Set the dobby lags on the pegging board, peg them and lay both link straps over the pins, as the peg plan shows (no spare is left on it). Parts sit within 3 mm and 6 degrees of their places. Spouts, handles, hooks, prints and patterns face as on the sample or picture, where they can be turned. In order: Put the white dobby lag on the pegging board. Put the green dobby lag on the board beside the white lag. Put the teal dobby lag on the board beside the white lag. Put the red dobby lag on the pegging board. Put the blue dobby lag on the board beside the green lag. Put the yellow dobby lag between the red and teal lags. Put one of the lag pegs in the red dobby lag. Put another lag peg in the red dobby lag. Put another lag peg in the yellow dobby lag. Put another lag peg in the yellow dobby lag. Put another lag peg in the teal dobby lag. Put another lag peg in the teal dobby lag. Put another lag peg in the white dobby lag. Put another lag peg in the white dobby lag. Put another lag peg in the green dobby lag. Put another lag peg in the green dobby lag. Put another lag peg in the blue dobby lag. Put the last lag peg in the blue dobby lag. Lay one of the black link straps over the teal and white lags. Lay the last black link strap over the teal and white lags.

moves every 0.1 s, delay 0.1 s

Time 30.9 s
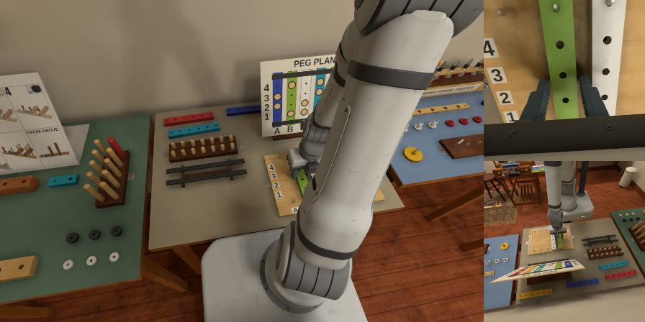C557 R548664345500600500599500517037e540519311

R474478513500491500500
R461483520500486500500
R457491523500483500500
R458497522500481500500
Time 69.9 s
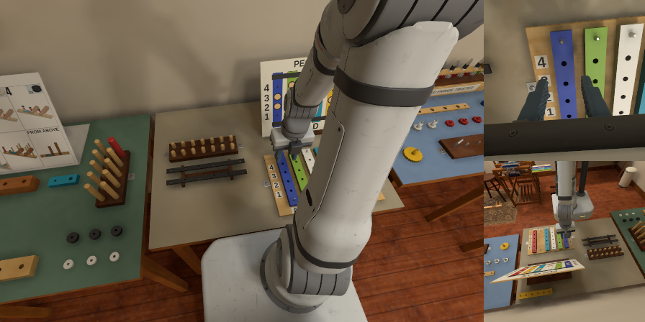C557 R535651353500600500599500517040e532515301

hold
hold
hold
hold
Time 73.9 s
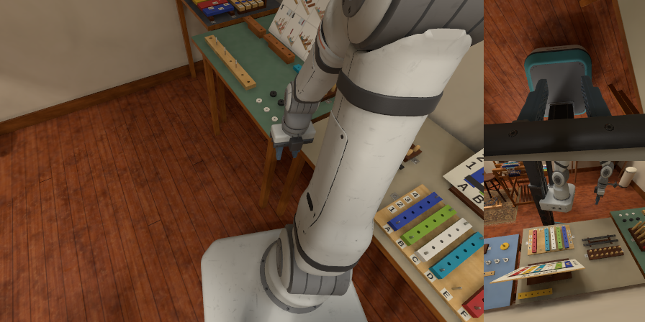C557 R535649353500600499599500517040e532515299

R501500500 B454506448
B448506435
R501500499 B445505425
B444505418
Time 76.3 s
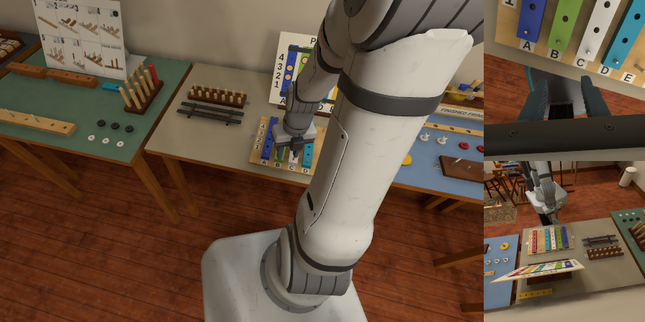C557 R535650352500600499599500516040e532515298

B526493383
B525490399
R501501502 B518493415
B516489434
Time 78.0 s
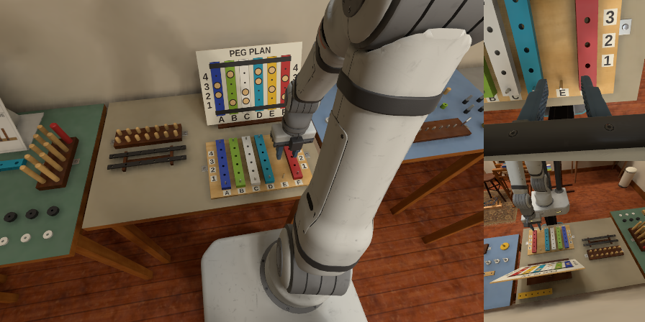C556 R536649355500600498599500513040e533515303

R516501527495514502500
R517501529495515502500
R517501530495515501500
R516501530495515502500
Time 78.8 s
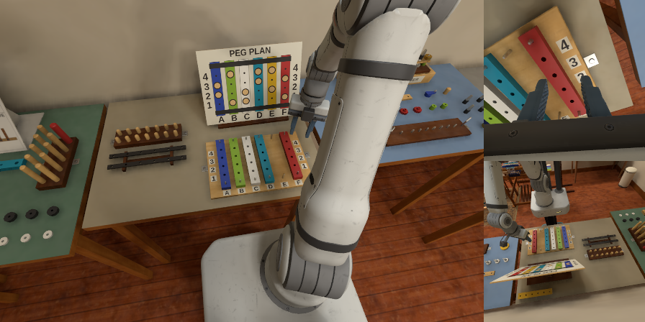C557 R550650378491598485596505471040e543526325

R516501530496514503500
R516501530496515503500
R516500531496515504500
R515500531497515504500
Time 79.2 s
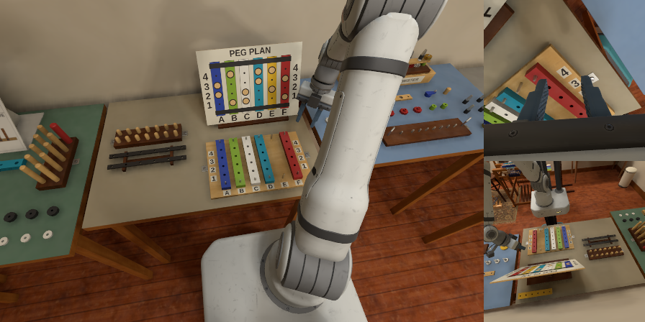C557 R557650391483597481587506451040e549535334

R514501531497515504500
R513501531497515504500
R513501531497515505500
R512501532497515505500
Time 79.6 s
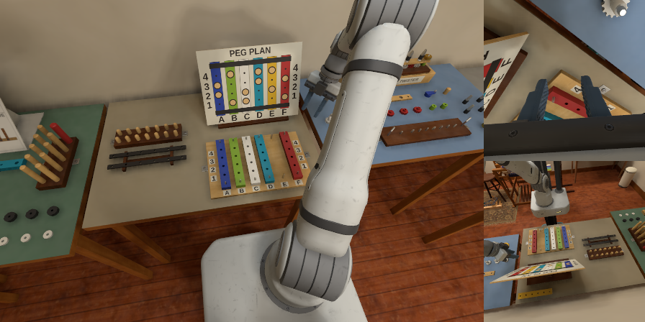C557 R563651404473594481574508433040e555544343

R510502532498515505500
R506503533498515505500
R503504534498515505500
R498505535498515505500
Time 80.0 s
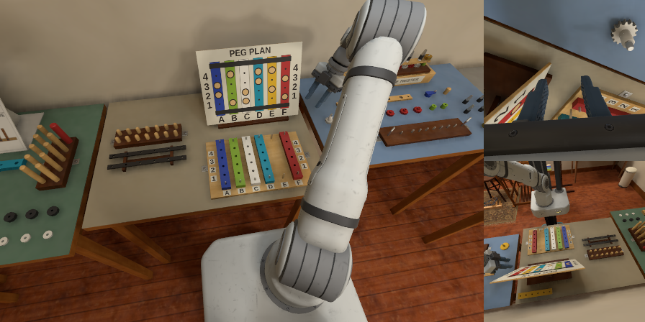C557 R566651418462591485557510418040e560556350

R495507535499515505500
R492508536499515506500
R491509536499515506500
R489511537500515506500
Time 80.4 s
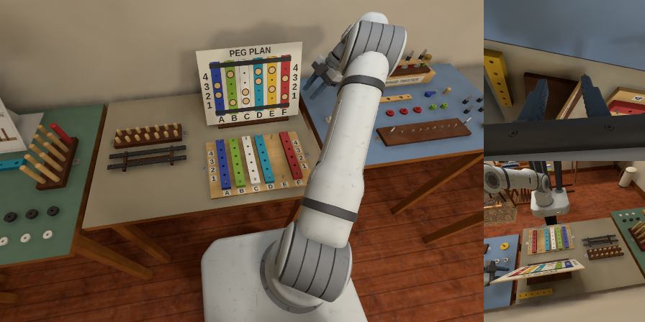C557 R564654433453588491537511408040e562569358

R486511536500515506500
R481511535500515506500
R478511534501514505500
R479509528501512504500
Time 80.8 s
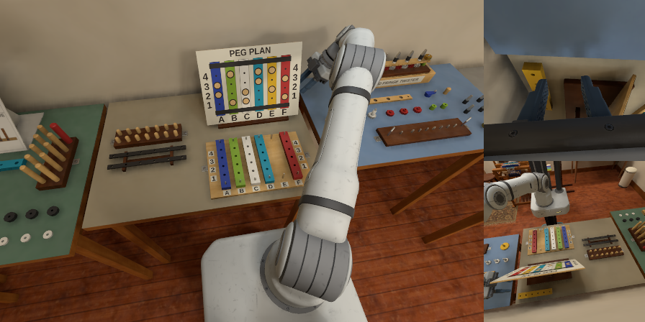C557 R558659447445583502515512402040e561583363

R482507520501509503500
R490503510501505502500
hold
R500499500
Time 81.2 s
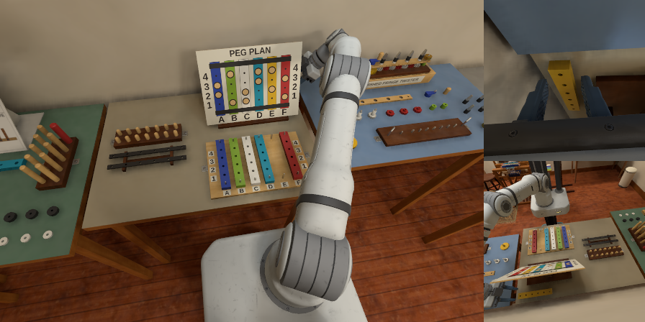C557 R552662455443581508504513401040e559586365

hold
R499500500500500500503
R494502501
R487506503500501500500
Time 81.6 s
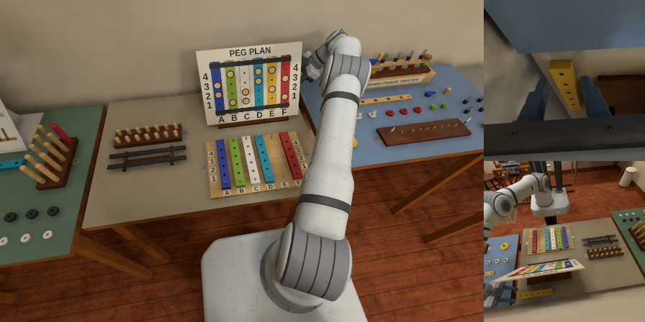C557 R551662455442581509504514401043e559586365

R480512503
R479516502500501500500
R484514500
R491510499
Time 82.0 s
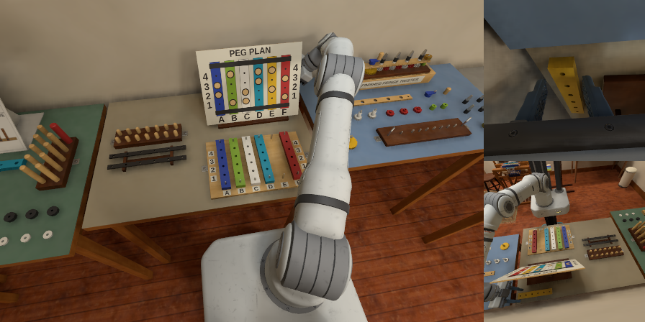C557 R544667456443581510503514401043e555587366

R496504499
hold
hold
R501500500500500500475
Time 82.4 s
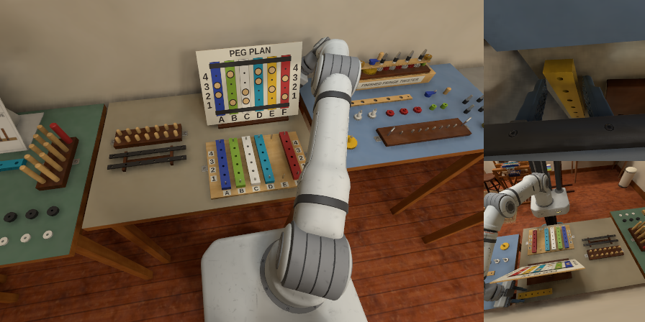C557 R542669456442581510503514401043e554587366

hold
hold
hold
hold
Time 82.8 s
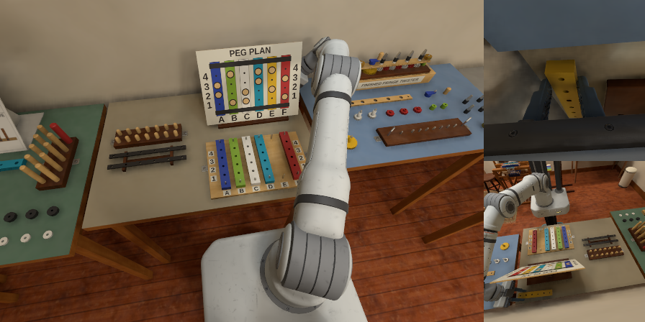C557 R542668456442581510503514401030e554587366

hold
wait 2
R500494500
R503487500
R514482499
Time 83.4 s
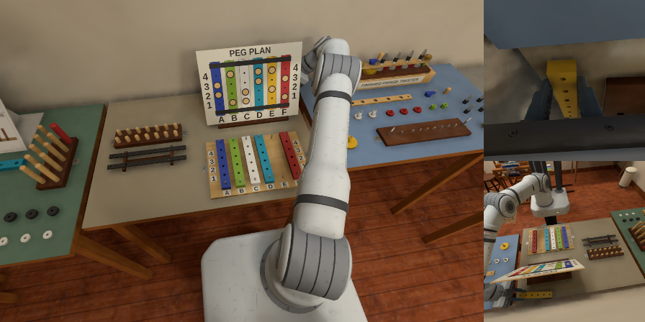C557 R543666456443581510503514401029e555585365

R524484498
R525489499
R520494499
R511497499
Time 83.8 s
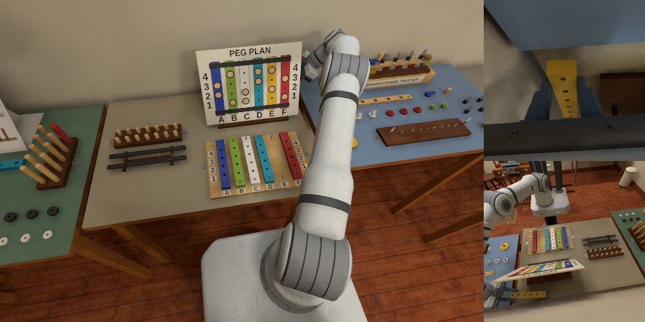C557 R552662455443581510503514401029e559586365

hold
hold
hold
R508496497
R518492494
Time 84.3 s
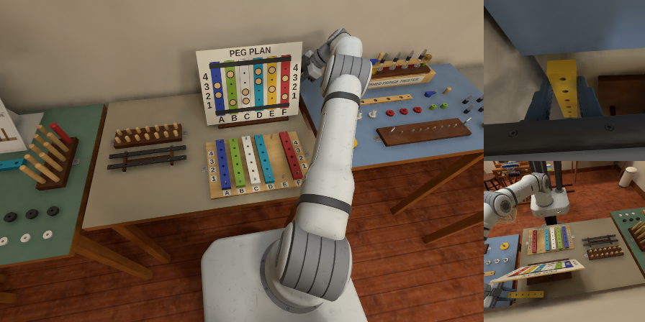C557 R553661455443581510503514401029e560586364

R530488490
R537486488
R542484486
R542484485
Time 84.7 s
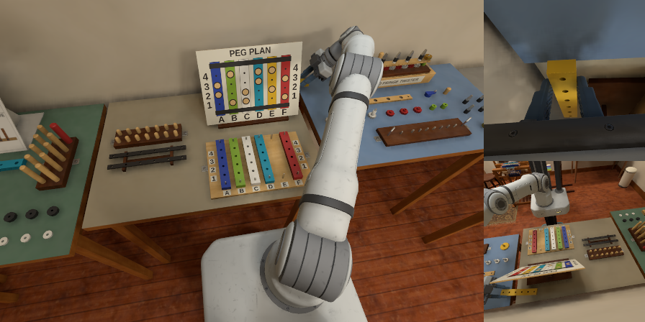C557 R566656451443581510503514401029e567584361

R542485485
R542485484500499500500
R542486483500498500500
R541486481500497500500
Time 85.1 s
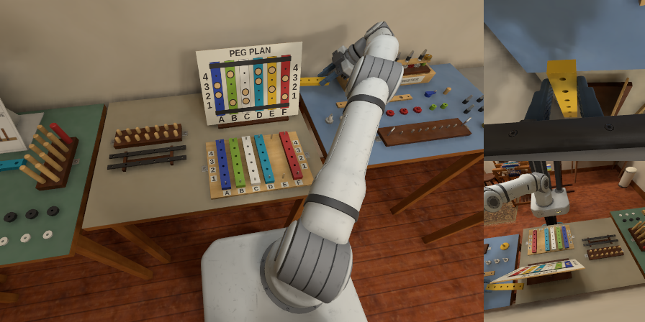C557 R584650444442581509503514401029e576585357

R538488478500495500500
R534488473499492500500
R522489469499488500500
R508492467499484500500
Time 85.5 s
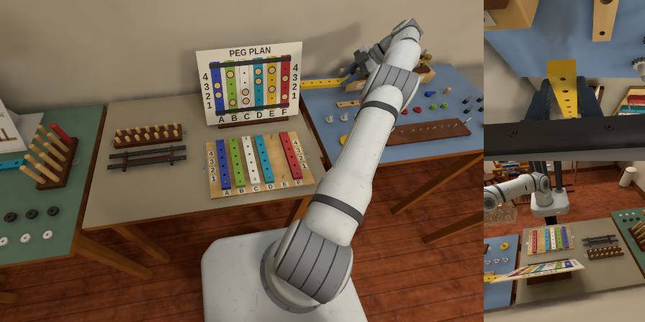C557 R597645436442581505510514401029e582587355

R492494468499481500500
R482497471498481499500
R474499474498481499500
R470500475499480499500
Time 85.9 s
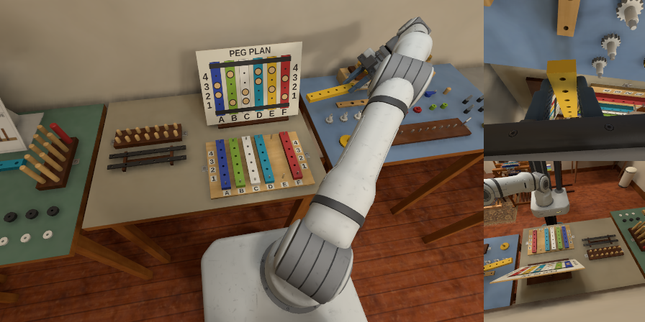C557 R595643422443581487537512408029e579574352

R469500476499480500500
R467500477499481500500
R466502478499481499500
R466503477499481499500
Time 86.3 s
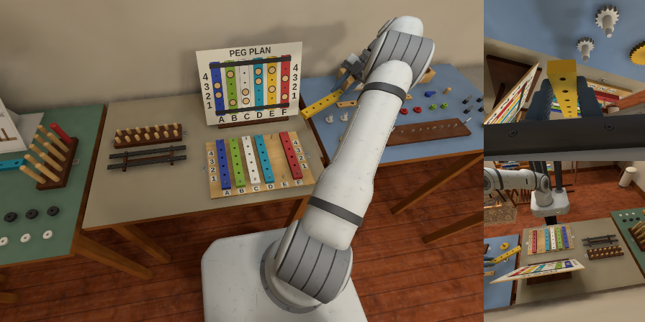C557 R582643412450582471562511422029e570562350

R466503478499481499500
R466504478498481499500
R466505479499481499500
R465506479499481499500
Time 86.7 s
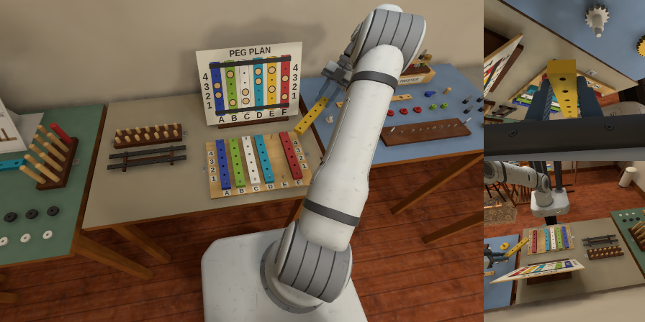C557 R569645404459582459579509439029e562556350

R466507479499481499500
R466507479499481499500
R466507480499481499500
R466508480500481499500
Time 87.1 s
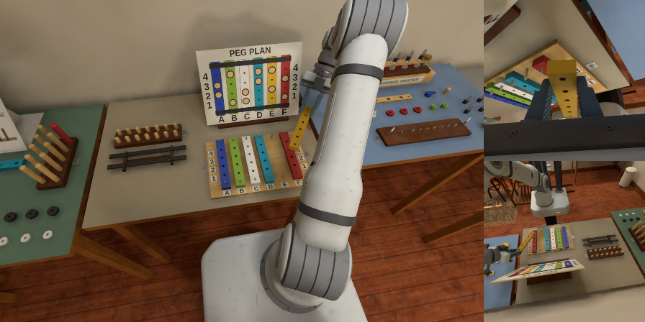C557 R553648394476582448594507466029e548549348

R466509480500481499500
R466510480499481499500
R466511480499481499500
R467513481500482499500
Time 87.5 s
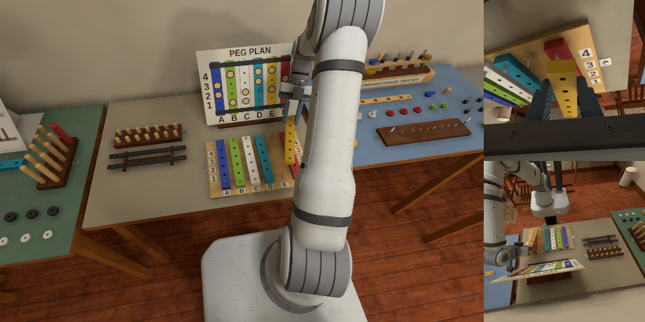C557 R539652386492582443600505494029e536545347

R473512485500485500500
R480509489500489500500
R490505495500494500500
R497501498
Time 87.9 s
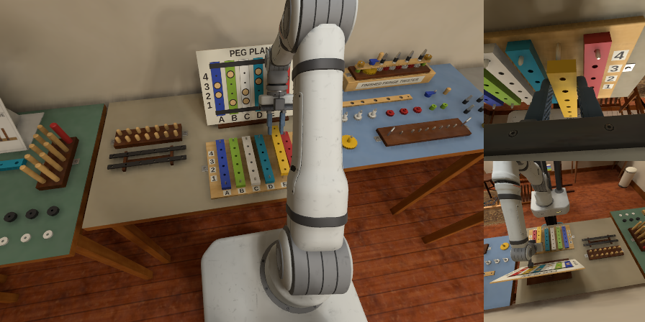C557 R529657381504582443599504513029e529544346

hold
hold
hold
R501500500499500500500
R502501500
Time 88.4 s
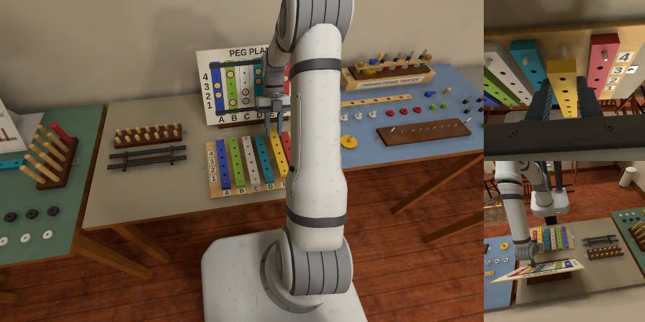C557 R528657380505582443599504514029e528544346

R501502500
R500502500
R500503500
R500505500
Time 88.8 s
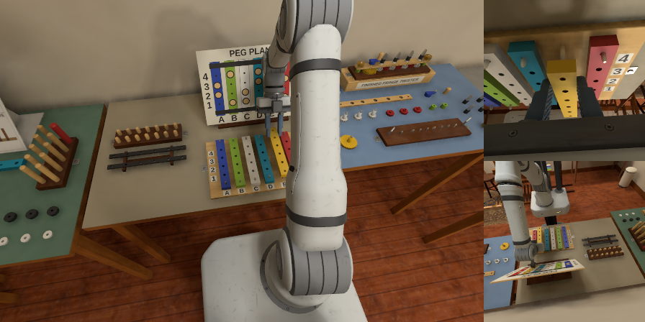C557 R529658380505582442599504514029e528545347

R500506500
R500506499
R500505499
R500505500
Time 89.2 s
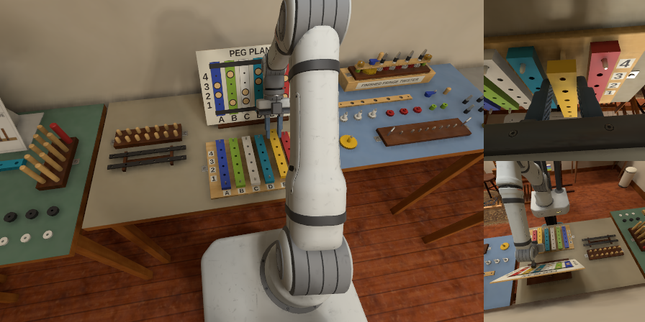C557 R529660380505581442599504514029e528546348

R500506500
R500506500
R501506499
R501505499
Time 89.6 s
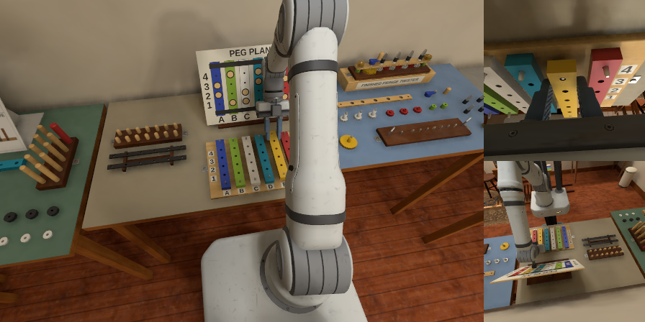C557 R529663380505582442599504514029e528548349

R500505500
R500506499
R500505500
hold
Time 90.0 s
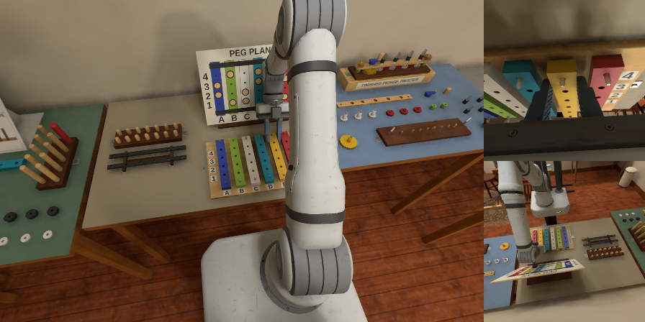C557 R529665380505581442599504514029e528549350

R500501500
hold
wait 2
R500500500500500500510
R500500500500500500508
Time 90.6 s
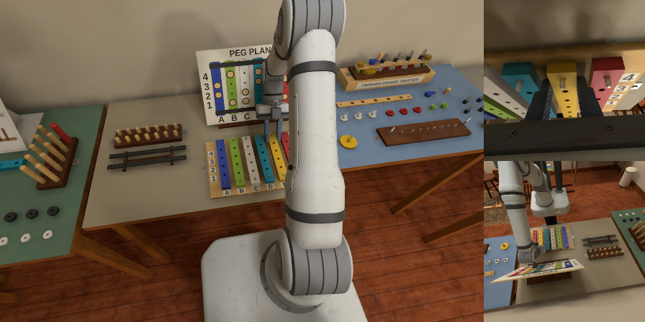C557 R529665380505581442599504514029e528549351

hold
hold
R500498499
R499490500
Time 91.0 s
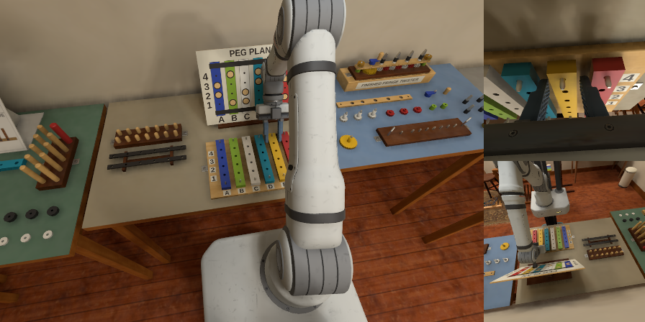C557 R529665380505581442599504514037e528549350

R496481500501500500487
R479478501503500500500
R459481502505500500500
R446489504508500501500
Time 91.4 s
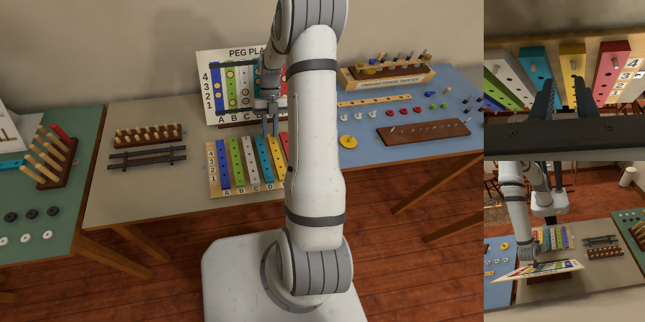C557 R520658381505584445599504515024e524544346

R442496504511500501500
R442500504513500501500
R441501505513500502500
R441501506514500502500
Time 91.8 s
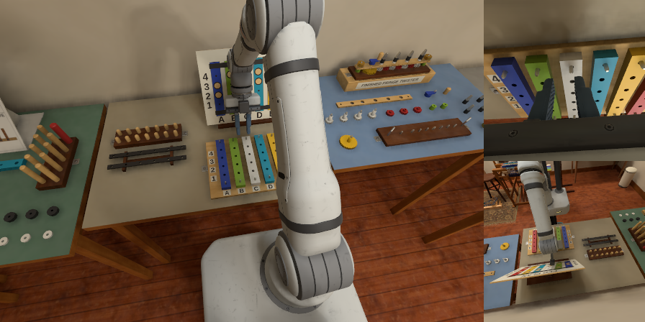C557 R496657383504592460599502516024e512540340

R442501506515500502500
R441501505515500502500
R441501505514501502500
R441500506513501502500
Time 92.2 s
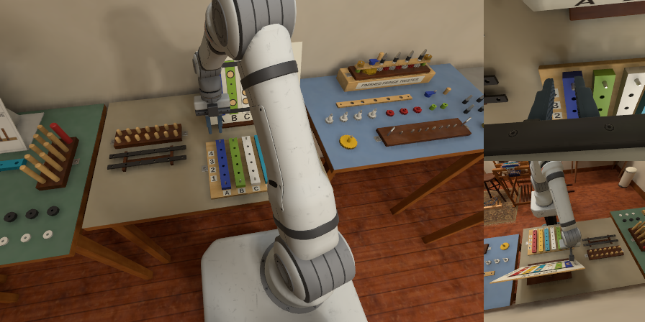C557 R472657385502598480599501516024e501538333

R442500506513500502500
R443500505512499502500
R446501504509500501500
R457502503506500501500
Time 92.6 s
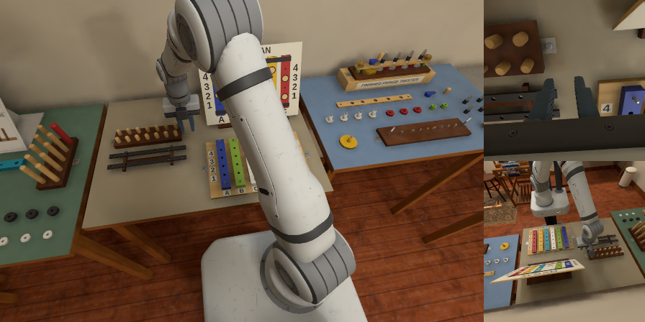C557 R448658388501600497599500516024e490541330

R471502502
R486501501502500501500
hold
hold
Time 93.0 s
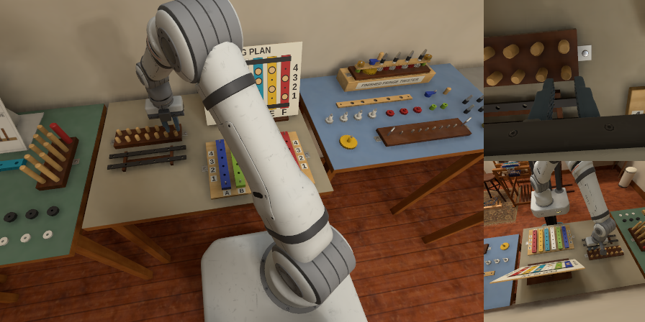C557 R440658388500600500599500516024e486543329

hold
hold
hold
R501507503
R502514505
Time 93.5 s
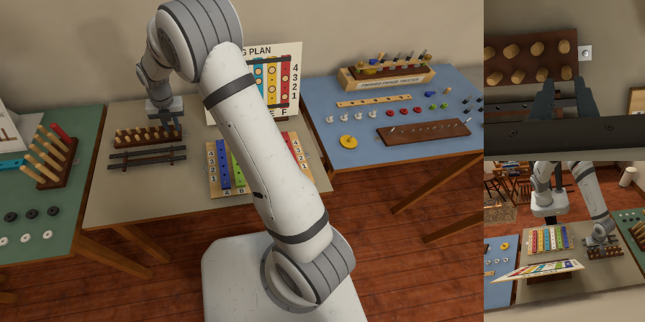C557 R440659389500600500599500516024e485543330

R502517504
R501513501
R500507500
R500503500
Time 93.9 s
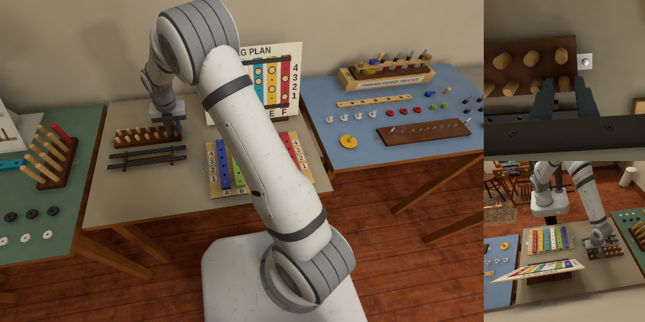C557 R441664390500600500599500516024e484546332

hold
R500500499500500500476
hold
hold
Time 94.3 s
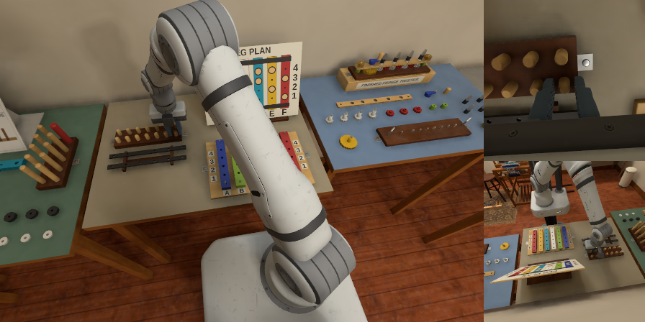C557 R441665390500600500599500516015e484547332

hold
hold
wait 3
R500491500
R502481500
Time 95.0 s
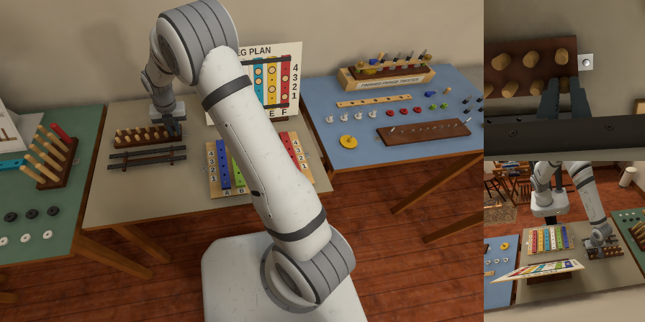C557 R441665390500600500599500516012e484546332

R511469496
R522465492
R536472488
R547484485
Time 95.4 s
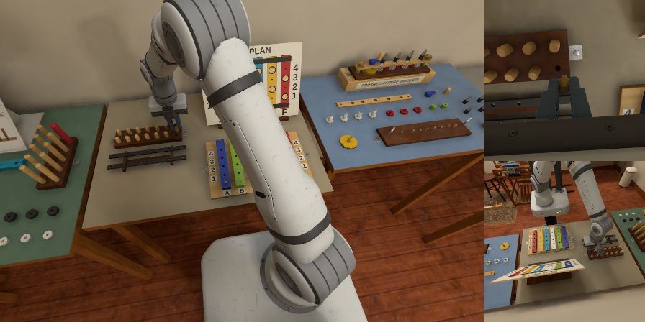C557 R447652388499600501599500516012e492536326

R552494483
R553498483
R552500483
R552500483
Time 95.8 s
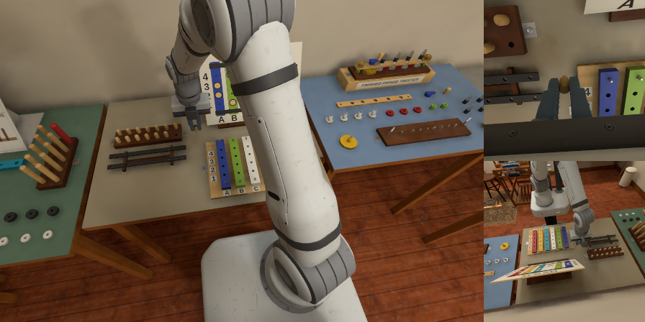C557 R468650381499600500599501516012e504527320

R553500482
R553500482
R553500483
R552500483
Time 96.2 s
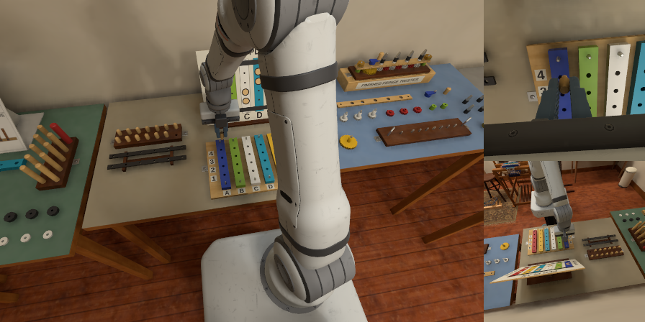C557 R487650374499600500599501516012e512523315

R552500483
R552500483500500499500
R553500483
R553500483
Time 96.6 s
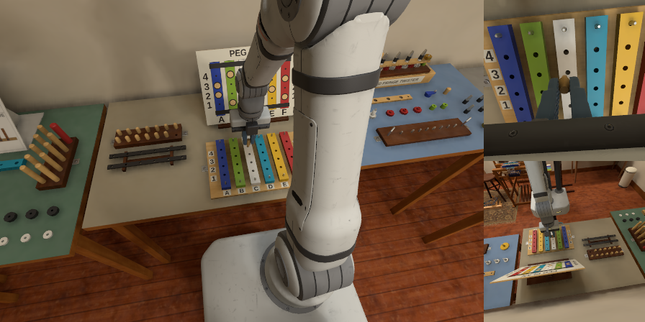C557 R511650366499600500599501516012e525518308

R553500483
R552501483
R551505483
R547510485
